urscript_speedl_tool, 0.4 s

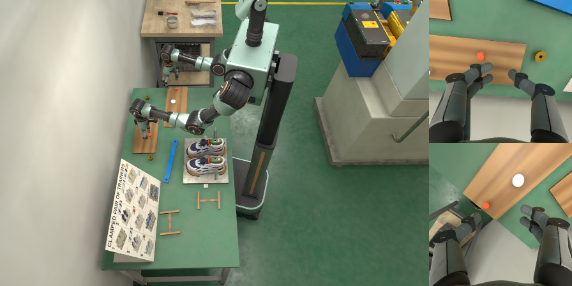R -252 1336 1331, 0 100 0, -65 0 -76, 68, tips 0 -43 145, 12 42 147, -12 43 147. L -365 1355 933, 0 100 0, 8 0 -100, 26, tips 0 22 146, 12 -21 147, -12 -20 147. Base. Camera 2323, 2 84 54, 100 -2 0

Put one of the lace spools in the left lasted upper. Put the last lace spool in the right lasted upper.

speedl(in_tool([0.001, -0.001, 0.000, 0.00, 0.00, 0.00]), a=5) # right
rq_move(117) # right
set_thumb([0.000, 0.000, 0.000]) # right
set_index([0.000, 0.000, 0.000]) # right
set_middle([0.000, 0.000, 0.000]) # right
speedl(in_tool([0.001, 0.000, -0.001, 0.00, 0.00, 0.00]), a=5) # left
rq_move(203) # left
set_thumb([0.000, 0.000, 0.000]) # left
set_index([0.000, 0.000, 0.000]) # left
set_middle([0.000, 0.000, 0.000]) # left
set_base([0.039, -0.044, -0.093])
